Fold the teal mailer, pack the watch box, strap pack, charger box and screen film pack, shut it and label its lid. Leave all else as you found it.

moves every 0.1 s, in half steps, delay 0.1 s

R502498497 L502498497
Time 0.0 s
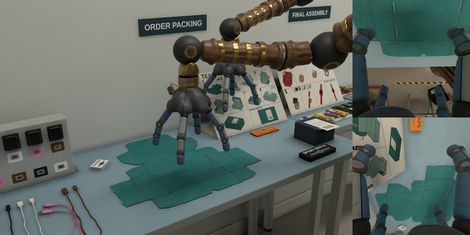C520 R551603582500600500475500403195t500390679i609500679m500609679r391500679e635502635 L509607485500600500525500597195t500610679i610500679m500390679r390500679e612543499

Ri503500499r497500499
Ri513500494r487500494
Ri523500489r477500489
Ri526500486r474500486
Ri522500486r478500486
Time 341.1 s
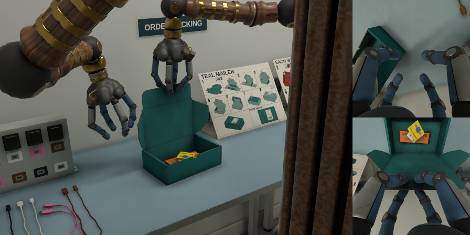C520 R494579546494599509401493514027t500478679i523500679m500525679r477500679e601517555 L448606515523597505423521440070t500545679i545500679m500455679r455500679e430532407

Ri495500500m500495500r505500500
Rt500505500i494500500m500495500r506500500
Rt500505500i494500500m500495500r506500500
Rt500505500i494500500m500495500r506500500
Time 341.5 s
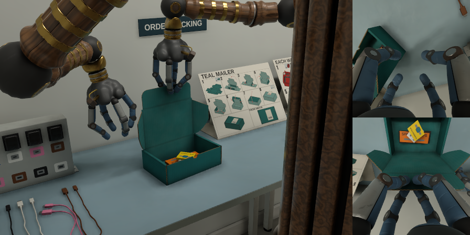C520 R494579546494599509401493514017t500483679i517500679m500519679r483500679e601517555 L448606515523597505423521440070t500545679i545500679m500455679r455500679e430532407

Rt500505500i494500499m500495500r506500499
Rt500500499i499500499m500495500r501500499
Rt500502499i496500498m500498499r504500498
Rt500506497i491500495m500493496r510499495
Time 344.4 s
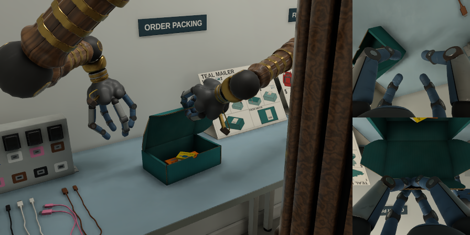C520 R510594525445537575428434479005t500489678i511500678m498513677r487503680e618538542 L448606515522597505423521440070t500545679i545500679m500455679r455500679e430532407

R498550508536500527500e480546454
R496548511537500525500e501560436
R492546514535500524500e512566424
R490546517535500524500e499560424
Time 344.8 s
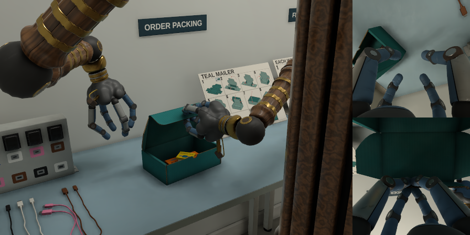C520 R509600526440505580441429461007t500488679i511499679m497515678r486505680e616546533 L448606515522597505423521440070t500545679i545500679m500455679r455500679e430532407

R491540516525500516500e492544441
R496526511510500503500 L502500501498500499500
R500508504491502491500e522500501
R505490498473502478500e547486522
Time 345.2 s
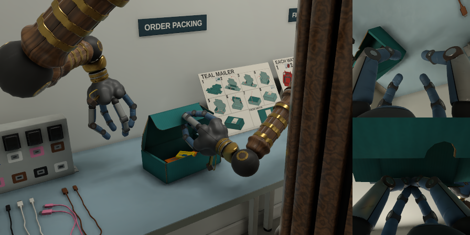C520 R508604527441480578452430446009t500488678i511500679m495516678r484506681e615555521 L449606515523597505423521440070t500545679i545500679m500455679r455500679e430532408

R507476495462500470500
R505470498460500469500
R503470504460500469500
R498466508460500469500m504484492
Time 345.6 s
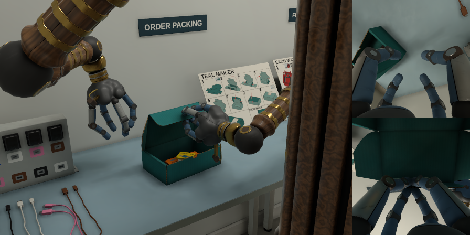C520 R508599526441510580439430464007t500489678i510500678m496516678r485505680e627549529 L449606515523597504423521440070t500545679i545500679m500455679r455500679e430532408

R493464512462500470500
R490462517463500472500 L501498498
R492470514470500479500
R498486508484500487500
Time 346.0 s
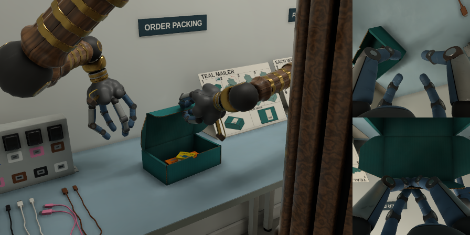C520 R507592529446542573426436482005t500489678i510500678m497514678r487504680e631545533 L448606515523597504423521440070t500545679i545500679m500455679r455500679e429532408

R501498503
hold
hold
R501502503t500504498i493500496m501493496r509498495
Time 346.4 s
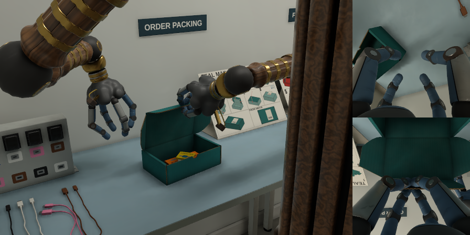C520 R507591529447547571423438484005t500489678i510500678m497514678r487503680e631545534 L448606515523597504423521440070t500545679i545500679m500455679r455500679e429532408

R501502503498500499500t500499500i499500500m499500500r500501500
R500500504497500498500i501500500m500501500r499500500
R500498504496500495500t500498500i502500500m500502500r498500500
R501496503496500495500t500493500i509500500m502507500r493498499
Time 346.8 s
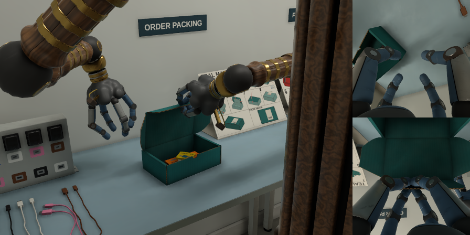C520 R506591529448548570423438485009t500487678i512500679m497515679r485504681e631545534 L448606515523597504423521440070t500545679i545500679m500455679r455500679e429532408

R502494501495500497500t500487500i514500500m502513500r488497498
R503494499495500497500t500483500i518500500m502518500r483497498
R503492499495500497500t500481501i520500501m501519501r482498500
R504488497492500493500t500481501i520500501m501519501r481499501
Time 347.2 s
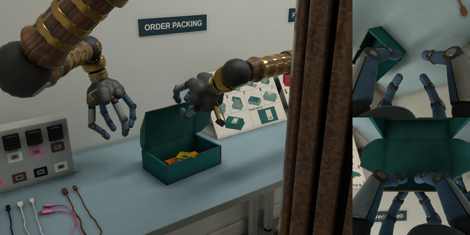C520 R506590529449553568421440487037t500472678i526500678m499529678r472501678e631544534 L448606515523597504423521440070t500545679i545500679m500455679r455500679e429532408

R508482493490500492500t500486501i516500501m501514501r486499501
R512478486490500492500t500492500m501507500
R517474482490500492500i504500500
R525468468493500496500
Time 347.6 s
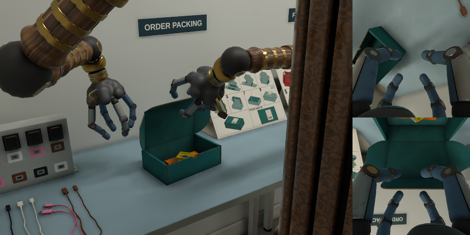C520 R508586527452560564418444491069t500456679i544500679m500544679r456500679e631544535 L448606515523597504423521440070t500545679i545500679m500455679r455500679e429532408

R531468460497502498500
R523480471
hold
hold
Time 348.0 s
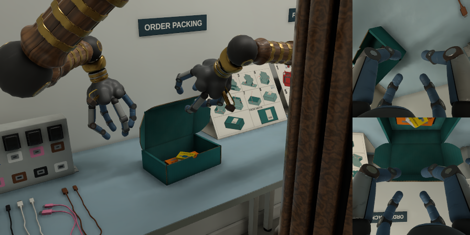C520 R512581521453562563417445493069t500455679i544500679m500544679r456500679e632545534 L448606515523597504423521440070t500545679i545500679m500455679r455500679e429532408

R503500499498500499500
hold
R503498499500500500500
hold
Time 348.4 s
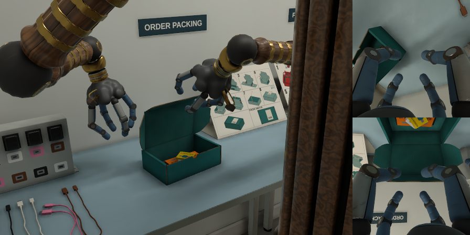C520 R512581521454563562417445494069t500455679i544500679m500544679r456500679e632545534 L448606515523597504423521440070t500545679i545500679m500455679r455500679e429532408

hold
R501500498
hold
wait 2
R477482492e469506499 L504498500
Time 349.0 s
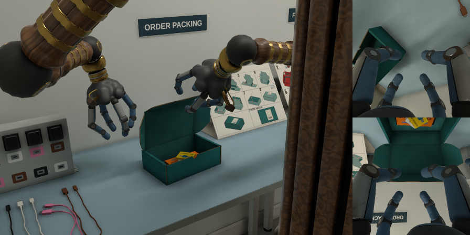C520 R512581521454563563417445494069t500455679i544500679m500544679r456500679e632545534 L448606515523597504423521440070t500545679i545500679m500455679r455500679e429532408

R448464487e439514491 L507496499502500501500
R428454494
R423454510 L503498499502500501500
R431458537501498498500 L504498500
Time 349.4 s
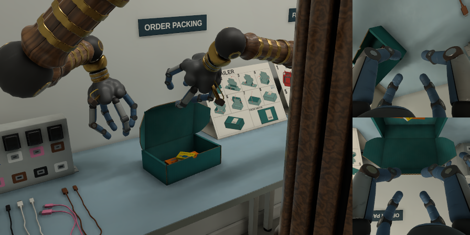C520 R502575520454563562416446494069t500455679i544500679m500544679r456500679e621547532 L449606515523597505423521440070t500545679i545500679m500455679r455500679e430532407

R448462565497496496500 L507496499
R474470588492490489500e500458546 L509496500501500503500
R499482600487482482500e523446558 L509496500
R518496604484478475500e540442559 L509496500502500501500
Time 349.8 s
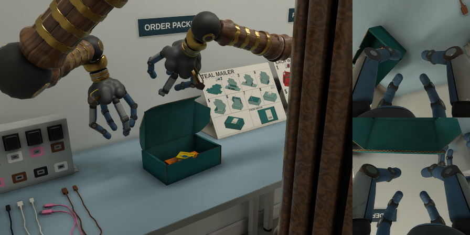C520 R490568535456569558413452492069t500455679i544500679m500544679r456500679e614540539 L450605516521598506423521440070t500545679i545500679m500455679r455500679e430532407

R531506602479474472500e547440556
R541514596477470471500e551436553 L504498500
R549522589475468470500 L506498501
R555528583473466471500 L508498502502500501500
